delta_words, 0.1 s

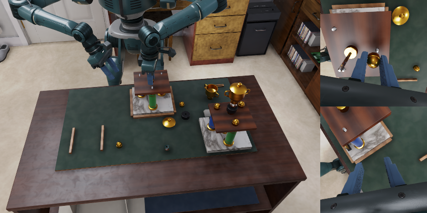R -204 731 826, 47 87 -15, -28 -2 -96, 41. L -41 724 779, 1 100 1, -16 1 -99, 24. Base. Camera 925, 0 76 66, 100 1 0

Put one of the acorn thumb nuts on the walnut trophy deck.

R right 0 tipaway 0 L left 12 down 10 tipaway 0 close 10 B500500500
